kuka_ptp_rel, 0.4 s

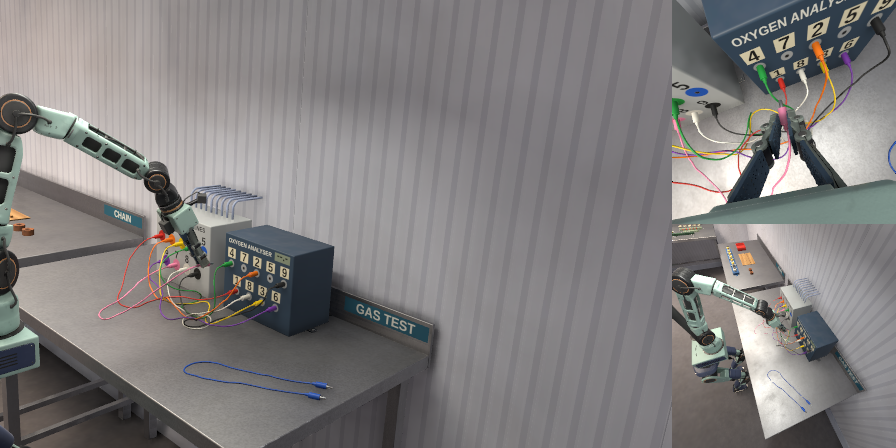R joints -29 11 -47 114 24 32 -26, 554 -106 189, 49 -5 -87, -11 -99 0, 12. Torso joints 298. Base. Camera -485 -1447 741, 75 62 -24, 65 -76 8

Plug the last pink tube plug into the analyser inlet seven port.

PTP_REL {A1 14.09, A2 10.12, A3 6.33, A4 -10.96, A5 13.71, A6 6.39, A7 -17.93}
GRIP(0.0)
